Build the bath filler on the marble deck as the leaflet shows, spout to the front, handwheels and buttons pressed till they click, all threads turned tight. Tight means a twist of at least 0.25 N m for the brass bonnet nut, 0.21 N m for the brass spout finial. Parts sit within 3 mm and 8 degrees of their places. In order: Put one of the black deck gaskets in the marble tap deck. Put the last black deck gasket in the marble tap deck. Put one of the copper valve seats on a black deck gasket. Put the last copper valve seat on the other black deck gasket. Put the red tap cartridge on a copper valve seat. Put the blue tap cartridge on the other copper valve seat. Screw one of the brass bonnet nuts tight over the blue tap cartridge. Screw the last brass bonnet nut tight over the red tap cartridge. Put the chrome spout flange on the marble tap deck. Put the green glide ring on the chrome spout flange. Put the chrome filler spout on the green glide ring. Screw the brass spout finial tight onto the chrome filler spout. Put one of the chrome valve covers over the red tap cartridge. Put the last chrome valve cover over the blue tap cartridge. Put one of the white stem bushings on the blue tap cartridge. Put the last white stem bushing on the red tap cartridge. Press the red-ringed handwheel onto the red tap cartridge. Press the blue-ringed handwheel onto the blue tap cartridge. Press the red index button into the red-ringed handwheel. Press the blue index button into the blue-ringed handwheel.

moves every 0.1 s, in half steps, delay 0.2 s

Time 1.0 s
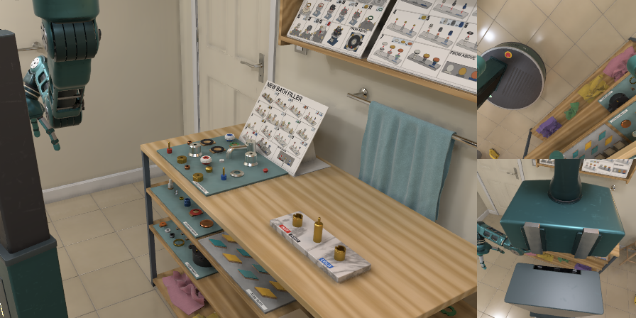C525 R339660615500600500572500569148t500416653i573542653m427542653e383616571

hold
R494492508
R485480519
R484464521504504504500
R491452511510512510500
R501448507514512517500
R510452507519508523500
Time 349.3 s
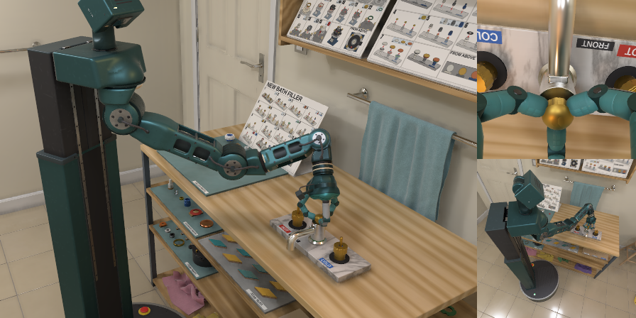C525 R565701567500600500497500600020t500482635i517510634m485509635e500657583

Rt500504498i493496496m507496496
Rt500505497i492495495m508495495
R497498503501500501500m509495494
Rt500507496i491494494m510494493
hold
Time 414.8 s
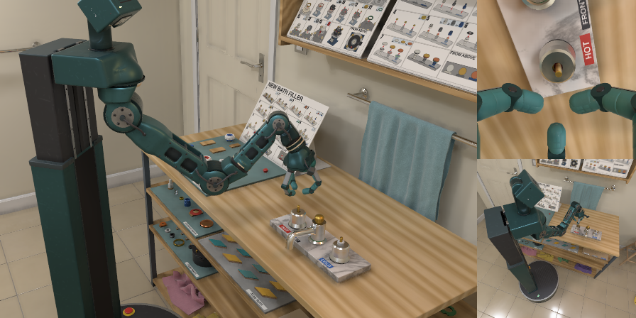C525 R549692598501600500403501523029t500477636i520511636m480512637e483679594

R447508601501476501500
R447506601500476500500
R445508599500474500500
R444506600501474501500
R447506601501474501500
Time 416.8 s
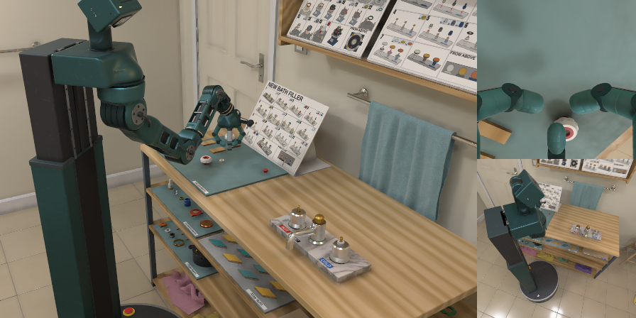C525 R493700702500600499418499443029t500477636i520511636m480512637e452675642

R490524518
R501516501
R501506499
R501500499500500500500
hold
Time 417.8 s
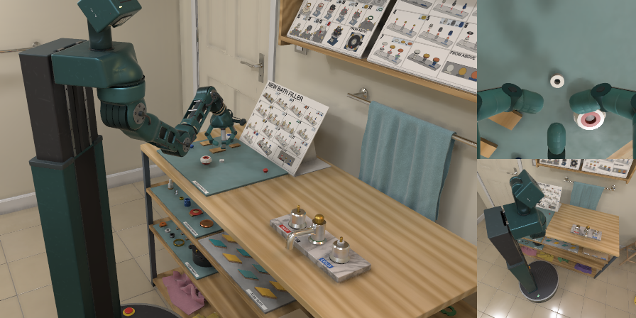C525 R487705713500600500422500438029t500477636i520511636m480512637e449672646

R500558500
R500544500
R500528500
R500518500
R501510499
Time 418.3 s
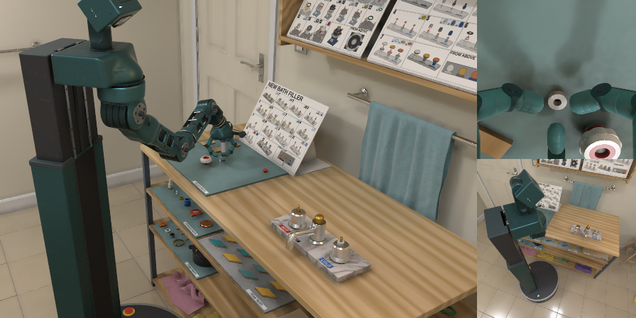C525 R487718713500600500422500438029t500477636i520511636m480512637e447676643

hold
hold
Rt500504500i498499500m503499500
Rt500509500i493496500m507496500
Rt500504500i497498500m503498500
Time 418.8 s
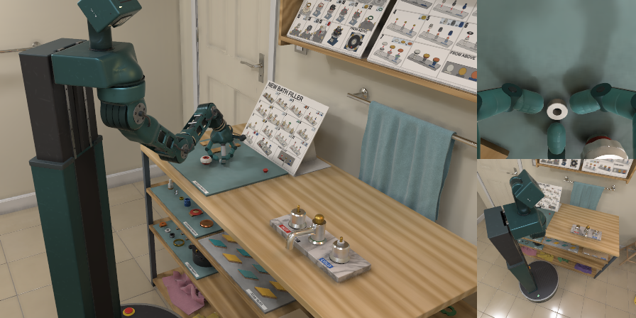C525 R487721713500600500422500438029t500477636i520511636m480512637e447677643

Rt500502498i497498498m503498497
Rt500501500i499499500m502499500
Rt500503500i496498500m504498500
Rt500503501i497498501
Rt500504500i496498500m504498500
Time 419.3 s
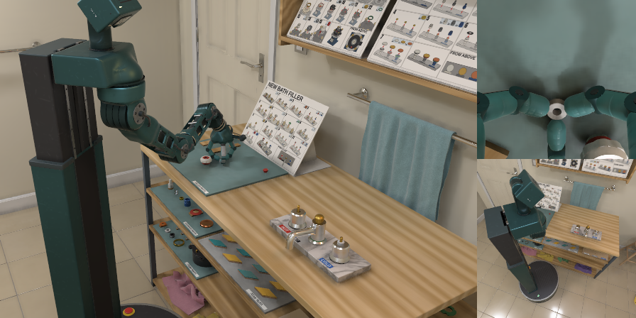C525 R487721713500600500422500438017t500484636i515509636m485508636e447677643

Rt500501499i498499498m502499498
Rt500502497i496498496m504498496
hold
Ri496497497m505497497
hold
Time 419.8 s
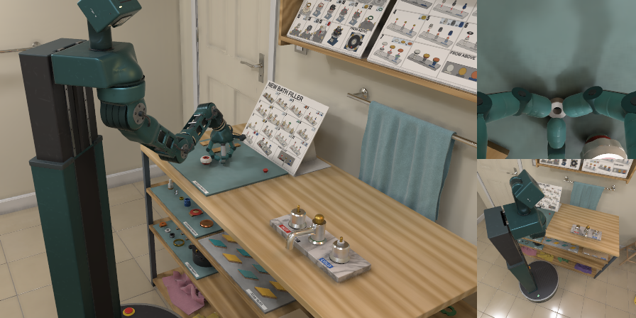C525 R487721713500600500422500438014t500485636i514508636m487508636e447677643

hold
R500492500
R500480500
R499460501
R500440500
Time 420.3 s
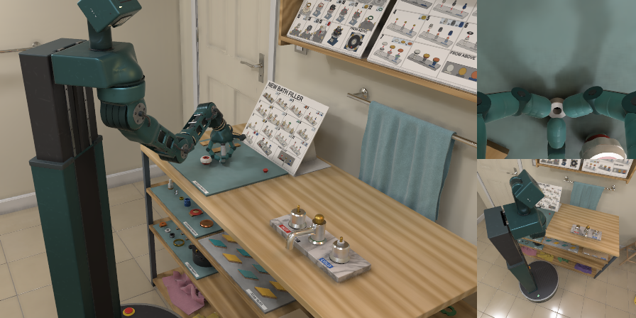C525 R487720713500600500422500438014t500485636i514508636m487508636e447677643

R501416499
R506402489500502500500
R519412462500508500500
R536434433499514501500
R546464412499520501500
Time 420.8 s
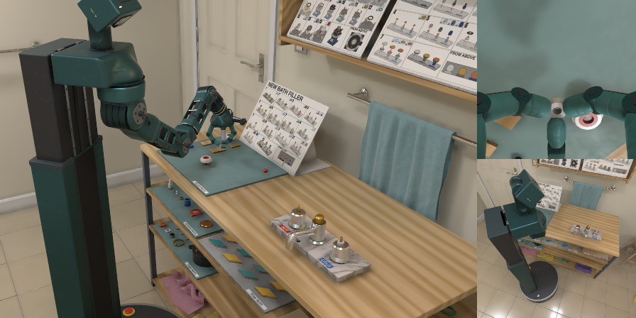C525 R488701712501600501421501439014t500485636i514508636m487508636e449673646

R553486402499522501500
R555498398499524501500
R553498397499524501500
R553496397497524500500
R555496398497526500500
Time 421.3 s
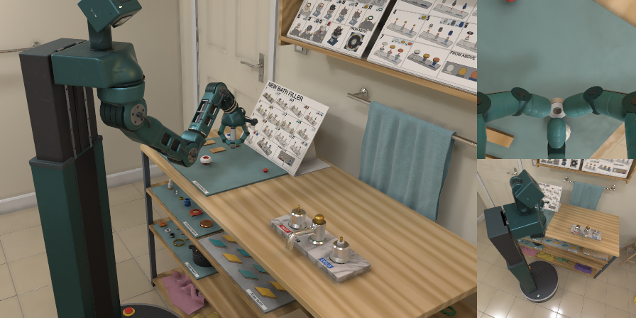C525 R500694688500600501411500454014t500485636i514508636m487508636e455677638

R555496398499528501500
R553496399500528500500
R553496399499528499500
R552496398497528500500
R552498398499528501500
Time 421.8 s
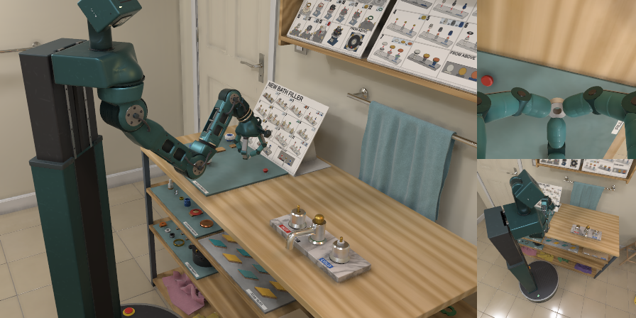C525 R514693662500600501403500476014t500485636i514508636m487508636e463682626

R553496399500528500500
R553496399499530499500
R553494399499530499500
R553496399499528501500
R555496398499528501500
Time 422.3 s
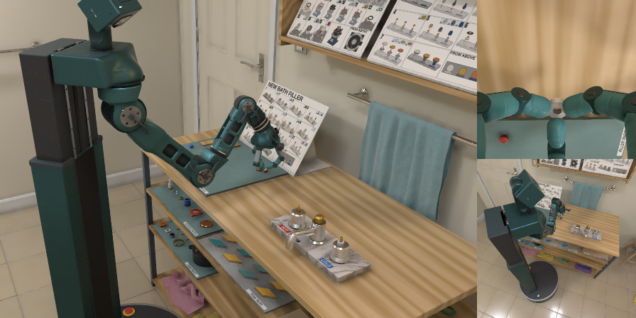C525 R527692636500600500400500502014t500485636i514508636m487508636e471683614

R555496398499530499500
R553494399499530499500
R553494399499528499500
R552496401500526500500
R549500406499524499500
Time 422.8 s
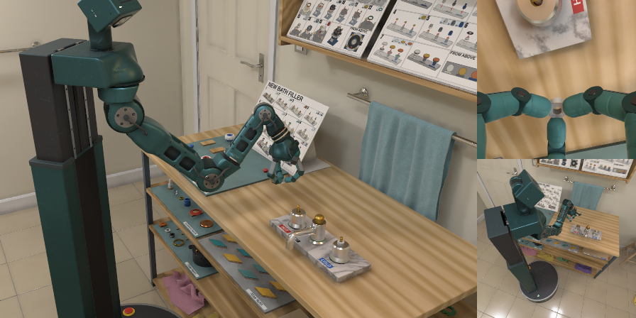C525 R541691609500600500404499528014t500485636i514508636m487508636e479681602

R543504418499522499500
R528510446499514499500t500502499m505497495
R512514475
R503512494
hold
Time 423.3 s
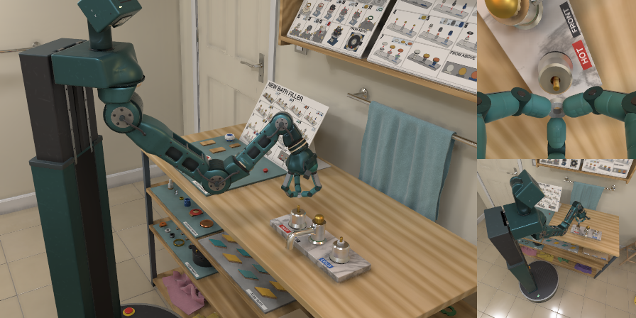C525 R552692590500600500410500544014t500485636i514508636m487508636e486677591

hold
Ri495497497m504497498
R500502500
R499516501
R499530501
R499534501
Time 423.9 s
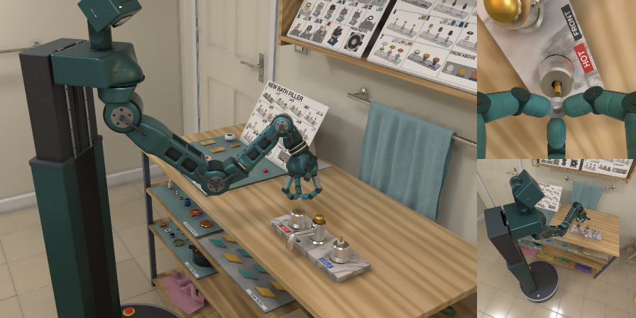C525 R552693589500600500410500544014t500485636i514508636m487507635e485677591

R499532501
R497530500
R500530500
R500528500
R500520500i497497498m503498498
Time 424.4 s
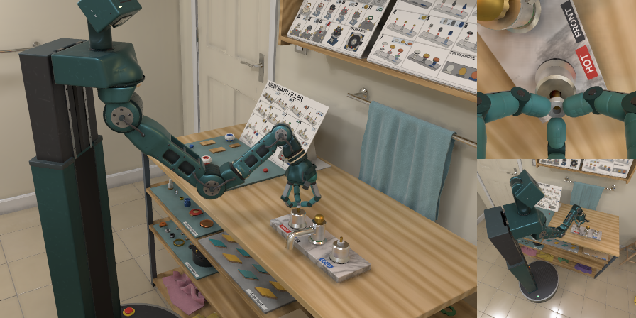C525 R552701590500600500410500544014t500485636i514508636m487507636e482681591

R500510500t500501499i499499499m501499499
R500502500t500499500i501500500m499500500
Rt500498500i501501500m499501500
Rt500497500i502501500m498501500
Rt500497500i503502500m497502500
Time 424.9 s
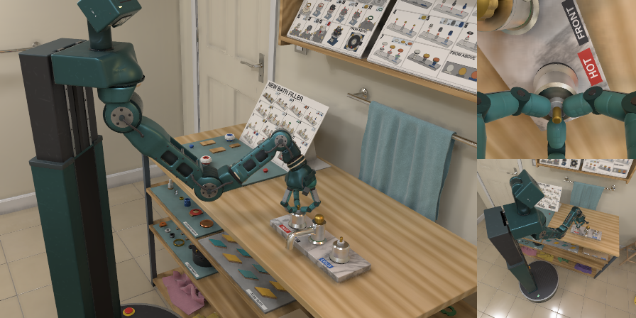C525 R552705590500600500410500544014t500484636i514508636m487508636e480683591

Rt500496500i504502500m496503500
hold
Ri502501501m497502501
hold
hold
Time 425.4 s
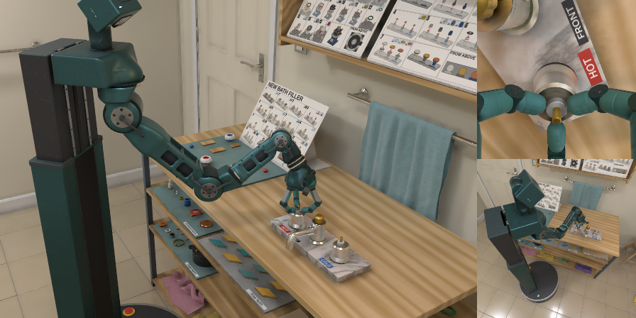C525 R552705590500600500410500544025t500479636i518510636m482510636e480683591

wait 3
R500482500t500494501i505503500m496503500
R499462501t500489501i509505500m491505500
R494434508i509505501m491505501
R488420522500496500500
R470438553500486500500t500497500i503502500
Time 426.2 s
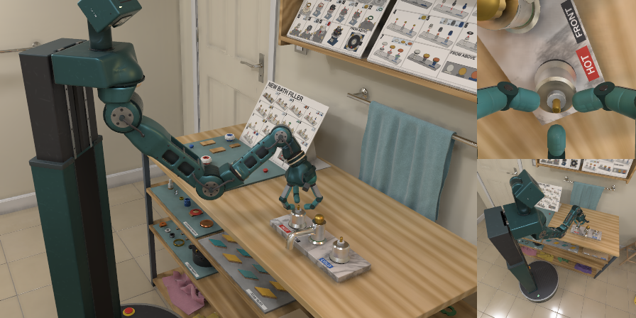C525 R551700590500600500410500544039t500471637i524514637m476514636e481681591

R453472581501480501500t500499500
R442498596500476503500
R442506599499476501500
R442510599500474500500
R441510598501474501500
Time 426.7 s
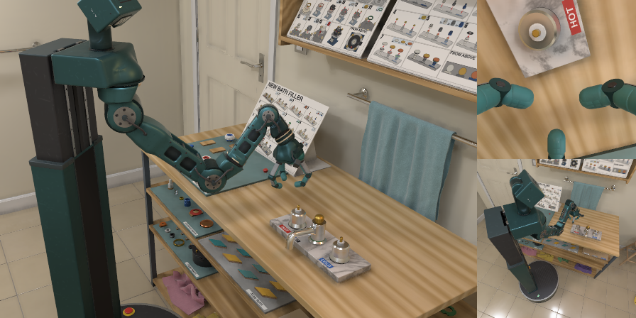C525 R541690607500600500405500531048t500467637i528516637m472516637e482680599

R440510596501474501500
R440510596501472501500
R440508596501472501500
R438508595500472500500
R437510593500472500500
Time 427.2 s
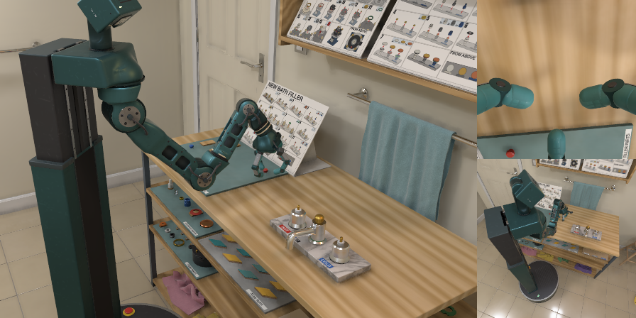C525 R526693632500600500400500507048t500467637i528516637m472516637e472684611

R435510595501472501500
R435508595501472501500
R434508593501472501500
R433510592501472501500
R433510592500472500500
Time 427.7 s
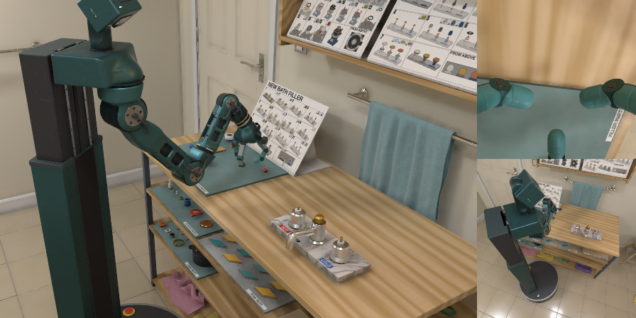C525 R510695657500600500402500482048t500467637i528516637m472516637e462686621

R434508590500472500500
R431508590501474501500
R430508589503474500500
R430508589503474500500
R430508589500476500500
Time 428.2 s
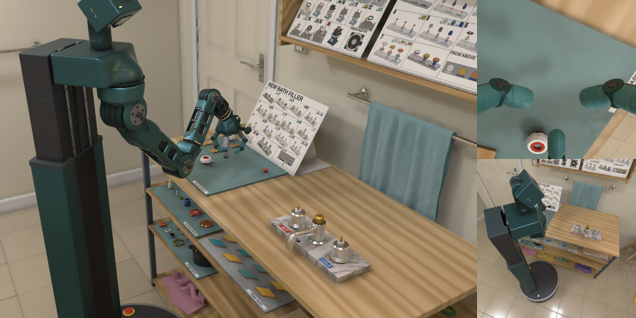C525 R492697681500600499409500459048t500467637i528516637m472516637e452685631

R429510587500478500500
R433514580501478501500
R442518569503480500500
R464524543503488500500
R485524517
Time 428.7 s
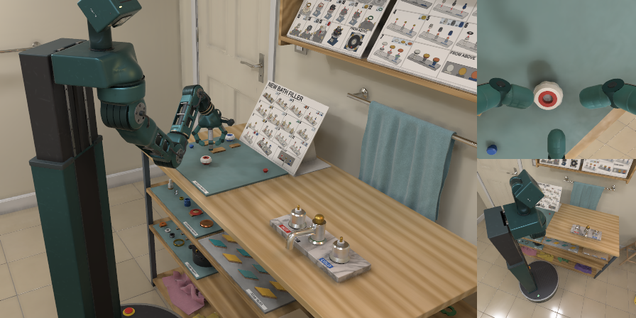C525 R474700703500600499420499440048t500467637i528516637m472516637e443681641

R499516501
hold
hold
hold
R501518499
R501536499
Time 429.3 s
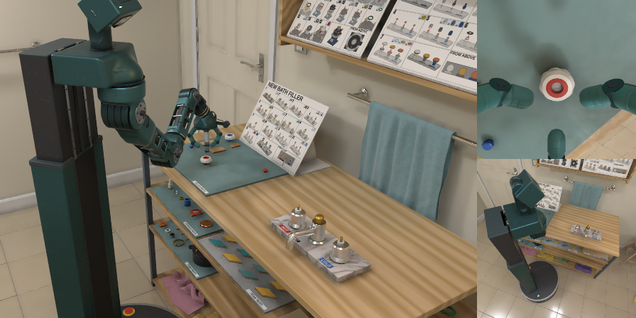C525 R471704707500600500422500438048t500467637i528516637m472516637e440681641

R501552499
R500552500
R501542499
R500526500
hold
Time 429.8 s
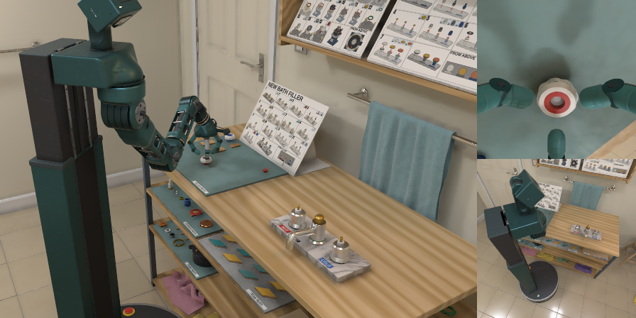C525 R471714706500600500422500438048t500467637i528516637m472516637e439684638

hold
R500500500
Rt500505499i495497499m504498499
Rt500511499i490494499m509495499
Rt500502500i497498499m503498499
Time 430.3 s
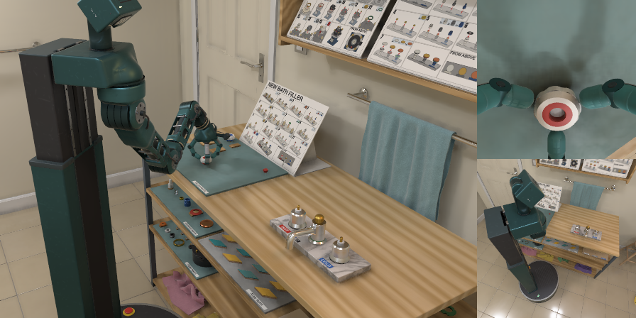C525 R471717707500600500422500438048t500468637i528516637m472516637e439685637

Rt500503498i495497497m505497497
hold
Rt500505498i494497497m505497497
hold
Ri495497498
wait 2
R500488500
R500470500
R500442500
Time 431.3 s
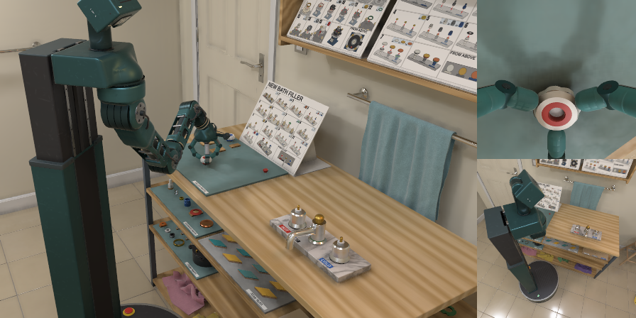C525 R471717707500600500422500438039t500472636i524514636m476514636e439685637

R501420499t500505497i494496497m506497498
R506402497t500506497i493495497
R512400492499502501500m507496497
R523414478499506501500t500507497i491495496m508495496
R535436467500510500500
